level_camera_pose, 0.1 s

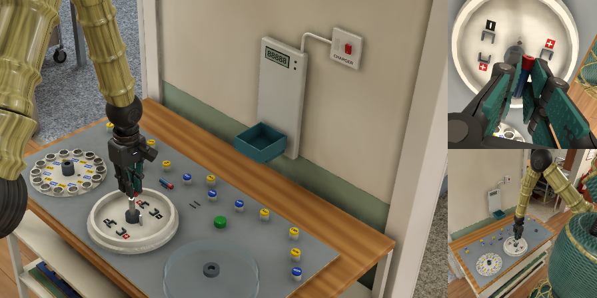R -218 1089 1362, 0 100 1, -71 0 -71, 13. Base. Camera 1243, 1 58 81, 100 -2 0
R446772590500600501429500429013 B500500500

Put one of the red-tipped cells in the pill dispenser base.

R438776586500600500429500429008
